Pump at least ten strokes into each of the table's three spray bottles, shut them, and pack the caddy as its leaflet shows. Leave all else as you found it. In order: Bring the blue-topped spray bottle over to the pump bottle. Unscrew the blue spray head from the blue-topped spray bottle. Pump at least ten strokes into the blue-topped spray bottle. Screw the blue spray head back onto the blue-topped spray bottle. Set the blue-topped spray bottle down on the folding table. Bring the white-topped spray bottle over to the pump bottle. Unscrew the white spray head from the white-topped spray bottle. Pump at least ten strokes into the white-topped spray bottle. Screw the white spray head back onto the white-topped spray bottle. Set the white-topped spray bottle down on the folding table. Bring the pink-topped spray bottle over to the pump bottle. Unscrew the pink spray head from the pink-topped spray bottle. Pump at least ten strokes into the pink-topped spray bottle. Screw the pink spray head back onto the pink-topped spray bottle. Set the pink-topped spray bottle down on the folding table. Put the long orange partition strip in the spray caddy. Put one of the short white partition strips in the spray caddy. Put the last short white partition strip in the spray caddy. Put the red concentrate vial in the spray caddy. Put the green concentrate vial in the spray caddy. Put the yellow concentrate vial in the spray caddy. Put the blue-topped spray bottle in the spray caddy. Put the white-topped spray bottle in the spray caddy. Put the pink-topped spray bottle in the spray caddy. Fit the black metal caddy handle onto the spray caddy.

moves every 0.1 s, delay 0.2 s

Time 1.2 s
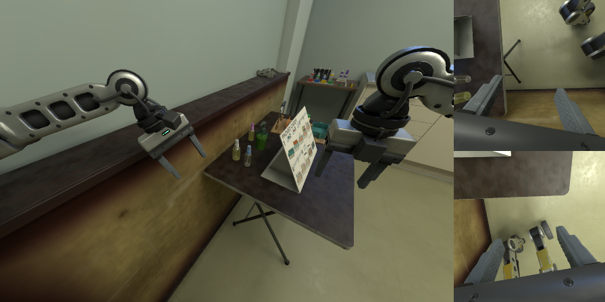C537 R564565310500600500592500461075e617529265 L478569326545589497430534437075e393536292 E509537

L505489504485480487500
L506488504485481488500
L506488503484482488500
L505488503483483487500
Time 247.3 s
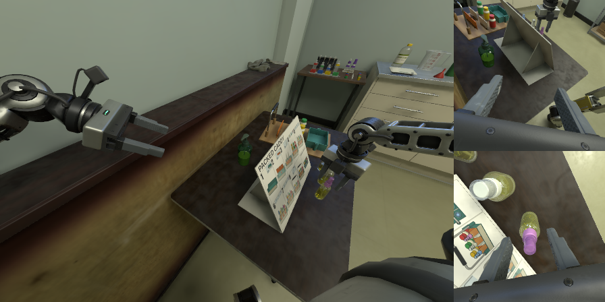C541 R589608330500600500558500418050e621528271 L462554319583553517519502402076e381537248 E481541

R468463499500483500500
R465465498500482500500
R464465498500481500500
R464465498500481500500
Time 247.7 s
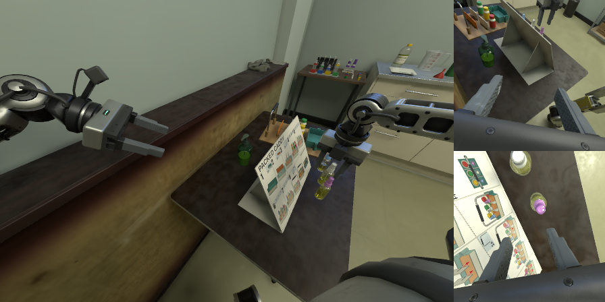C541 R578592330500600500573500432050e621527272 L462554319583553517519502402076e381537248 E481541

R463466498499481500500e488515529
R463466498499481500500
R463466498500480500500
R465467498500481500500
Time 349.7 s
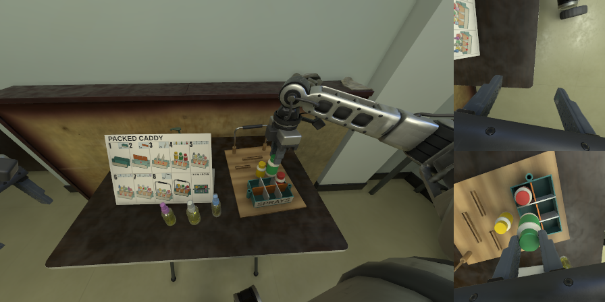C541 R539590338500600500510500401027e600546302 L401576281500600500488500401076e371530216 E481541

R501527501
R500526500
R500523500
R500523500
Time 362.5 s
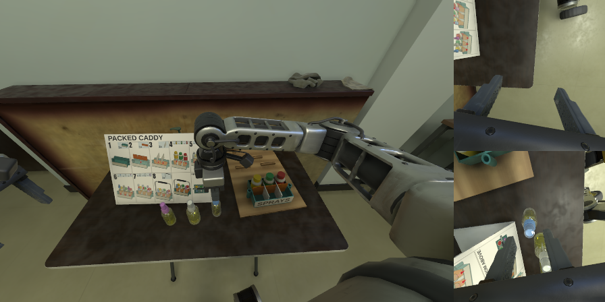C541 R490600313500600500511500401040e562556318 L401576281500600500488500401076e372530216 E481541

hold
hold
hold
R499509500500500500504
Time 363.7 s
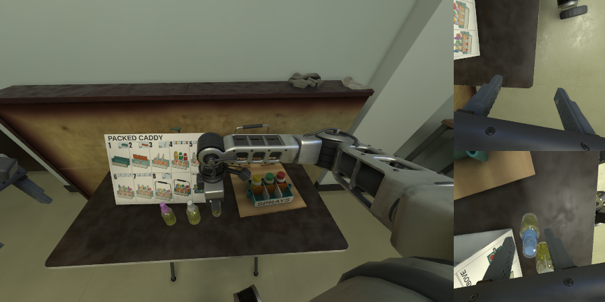C541 R490613314500600500511500401044e562561316 L401576281500600500488500401076e371530216 E481541

hold
hold
hold
R500500500500500500460
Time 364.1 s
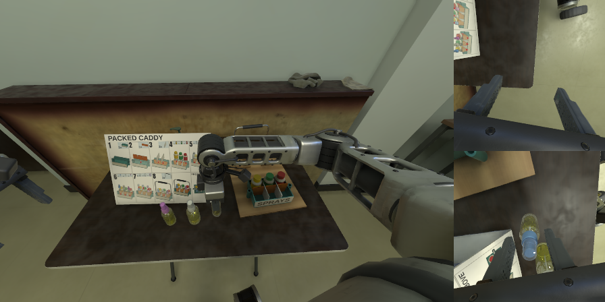C541 R490614314500600500511500401044e562562316 L401576281500600500488500401076e371530216 E481541

R500500500500500500460
R500500500500500500465
hold
hold
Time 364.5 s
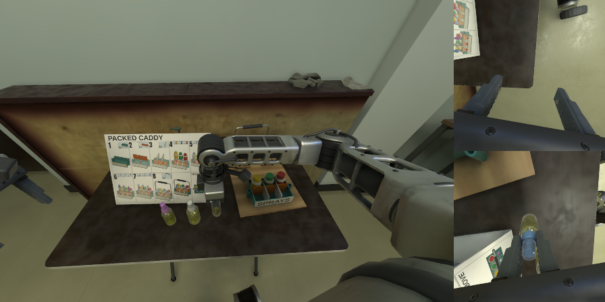C541 R490614314500600500511500401020e562562316 L401576281500600500488500401076e371530216 E481541

hold
hold
hold
hold
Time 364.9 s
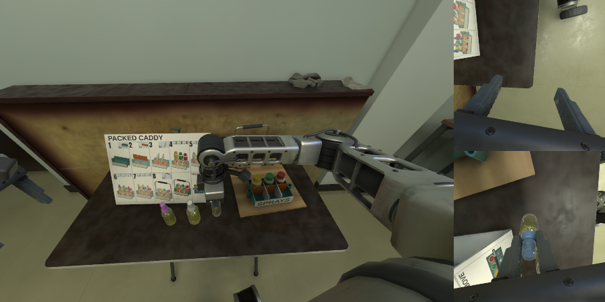C541 R490614314500600500511500401020e562562316 L401576281500600500488500401076e371530216 E481541

R500489500
R502477501
R512471503
R523470506
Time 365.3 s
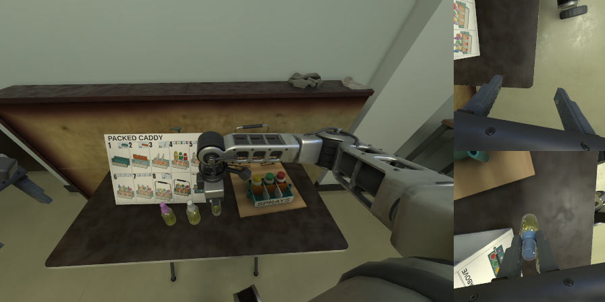C541 R490610314500600500511500401020e562561316 L401576281500600500488500401076e371530216 E481541

R533474510
R539479512
R542482512
R542482511
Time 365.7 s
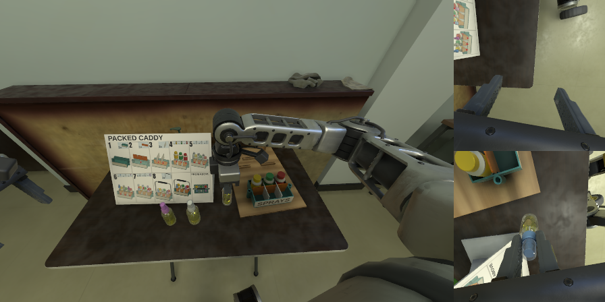C541 R501598317499600500511500401020e571554317 L401576281500600500488500401076e372530216 E481541

R542482511
R540483512
R533486510
R524489507
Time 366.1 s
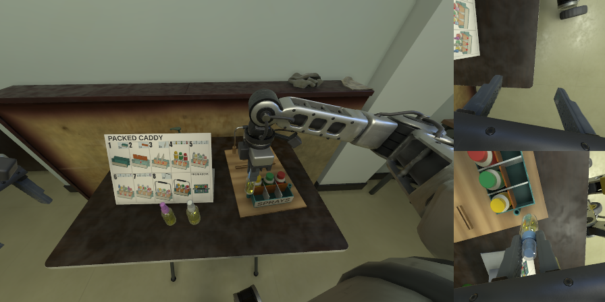C541 R520590322499600500511501401020e589548310 L401576281500600500488500401076e371530216 E481541

R513494504
hold
hold
R500500500
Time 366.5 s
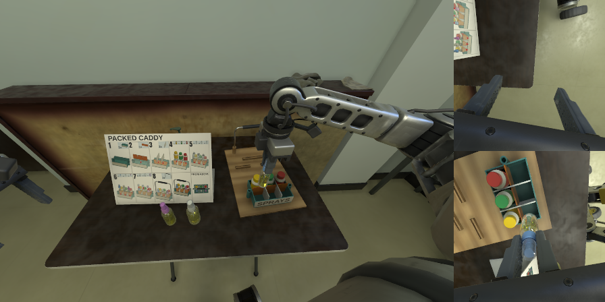C541 R529587325500600500512500401020e597545305 L401576281500600500488500401076e371530216 E481541

hold
hold
hold
hold
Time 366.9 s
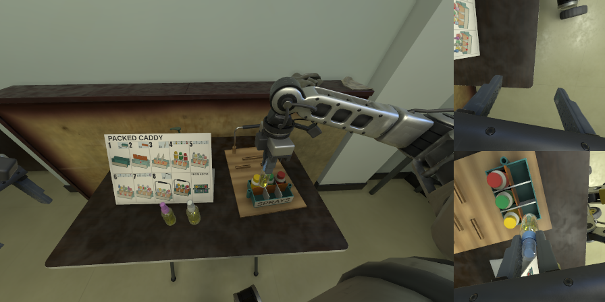C541 R529587325500600500511500401020e597545305 L401576281500600500488500401076e371530216 E481541

R500501500
R500509500
R500518500
R500525500
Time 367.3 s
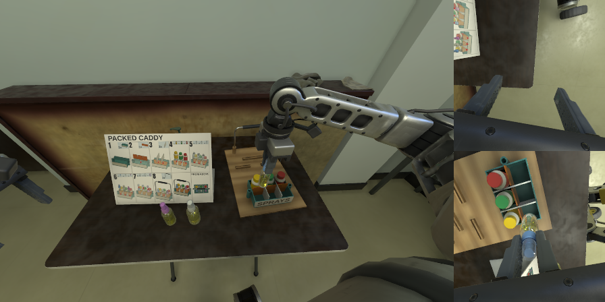C541 R529587325500600500511500401020e597545305 L401576281500600500488500401076e371530216 E481541

R500528499
R500526499
R500523500
R500523500
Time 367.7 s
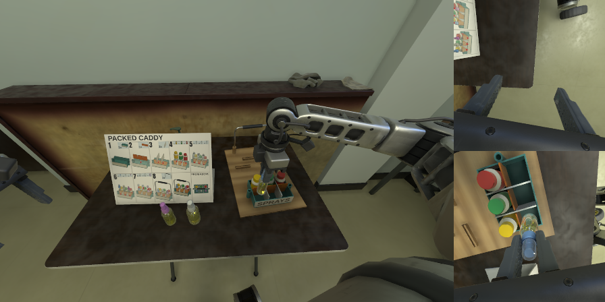C541 R529598324500600500511500401020e598548304 L401576281500600500488500401076e371530216 E481541

R500523499
R500518500
R500513500
R500507500
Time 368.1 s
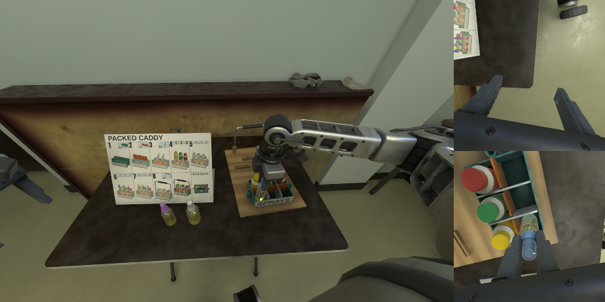C541 R529608324500600500512500401020e598552303 L401576281500600500488500401076e371530216 E481541

R500502500
hold
hold
hold
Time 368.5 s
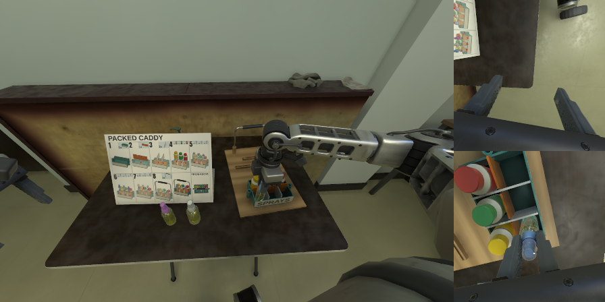C541 R529611324500600500511500401020e598553303 L401576281500600500488500401076e371530216 E481541

R500501500500500500514
hold
hold
hold
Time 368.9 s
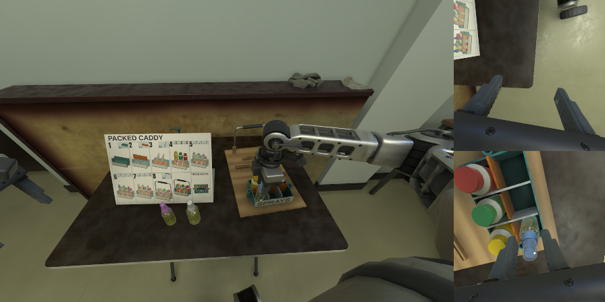C541 R529611324500600500512500401034e598553302 L401576281500600500488500401076e371530216 E481541

hold
hold
hold
hold
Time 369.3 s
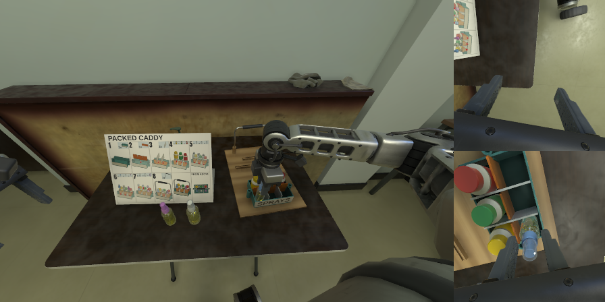C541 R529611324500600500512500401034e598553302 L401576281500600500488500401076e371530216 E481541

hold
hold
hold
hold
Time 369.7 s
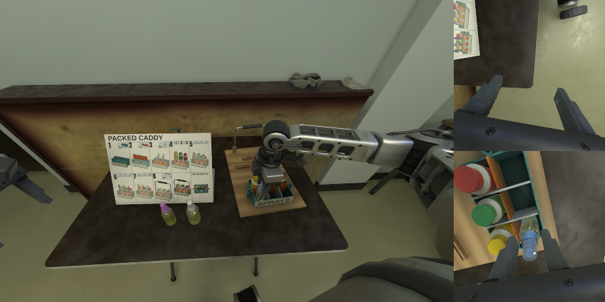C541 R529611324500600500512500401034e598553302 L401576281500600500488500401076e371530216 E481541

R500488501
R498476500
R487471496
R473475492
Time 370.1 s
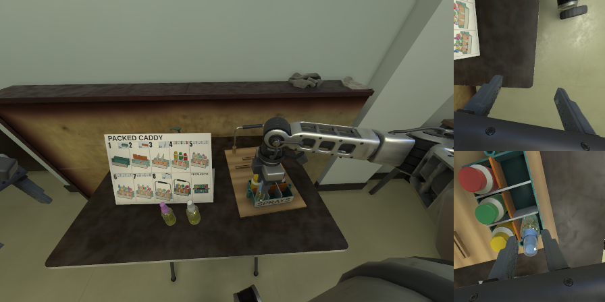C541 R529607325500600500511500401034e598552303 L401576281500600500488500401076e371530216 E481541

R460486489e466502523
R453496486
R451501485
R451502485
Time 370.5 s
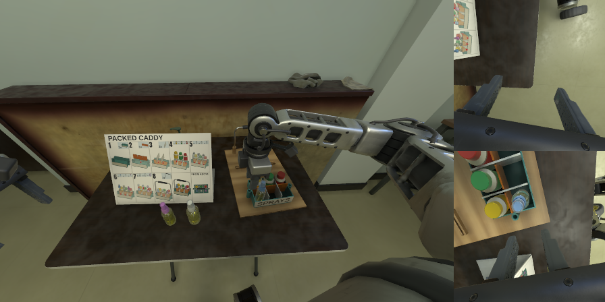C541 R515599321500600500512500401034e589551309 L401576281500600500488500401076e371530216 E481541

R450502486
R450502486
R450501485
R452501486
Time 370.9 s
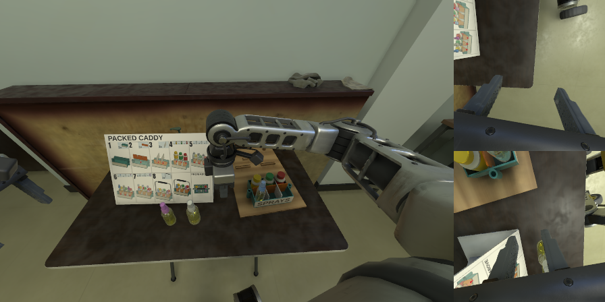C541 R493600314500600500511500401034e567555317 L401576281500600500488500401076e371530216 E481541

R460501488
R471501491
R485500495
R495500499
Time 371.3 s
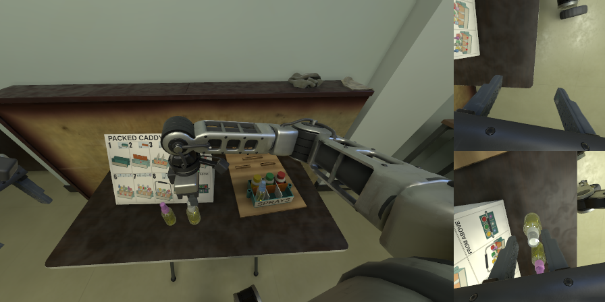C541 R474600308500600500511500401034e546557319 L401576281500600500488500401076e372530216 E481541

hold
hold
hold
hold
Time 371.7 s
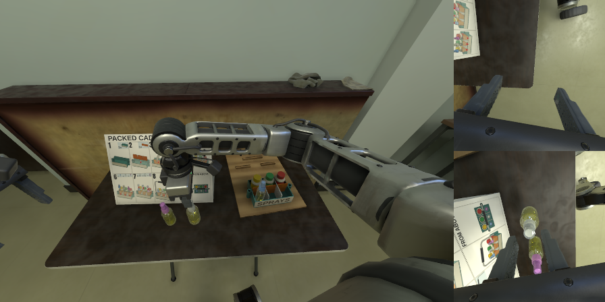C541 R472600308500600500511500401034e542557318 L401576281500600500488500401076e371530216 E481541

hold
hold
R500510500500500500510
R500519500
